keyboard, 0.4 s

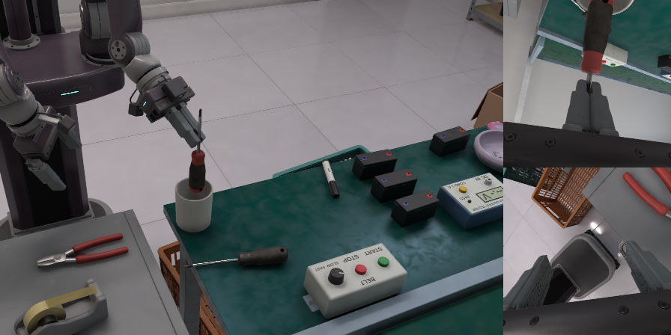R -316 736 906, 33 91 23, -11 28 -95, 94. L -56 658 914, 64 55 -54, 64 0 77, 5. Camera 1633, 5 62 78, 100 -8 0

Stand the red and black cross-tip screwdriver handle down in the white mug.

L> d6 f57 s4 x5
